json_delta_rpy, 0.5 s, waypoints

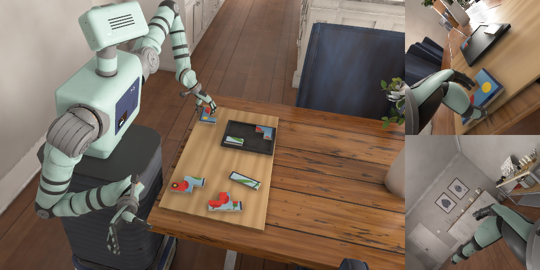R 298 -409 983, 83 -53 13, -54 -84 2, 81, tips 13 -10 103, 18 89 104, 3 90 105. L 280 436 799, 0 0 -100, -100 -8 0, 52, tips 13 -7 104, 18 -71 105, 3 -72 105. Base. Camera 572 -854 1733, -18 76 -63, 97 25 3

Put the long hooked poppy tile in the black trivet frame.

{"right": {"position": {"x": 0.2, "y": 0.3, "z": 0.3}, "rotation": {"roll": 0.1, "pitch": 0.0, "yaw": 0.0}}, "left": {"position": {"x": 0.0, "y": 0.1, "z": -14.9}, "rotation": {"roll": 0.1, "pitch": 0.0, "yaw": 0.0}, "grip": 0.63, "thumb": {"thumb_x": 0.1, "thumb_y": -1.3, "thumb_z": 0.0}, "index": {"index_x": 0.0, "index_y": 1.5, "index_z": 0.0}, "middle": {"middle_x": 0.0, "middle_y": 1.6, "middle_z": 0.0}}}
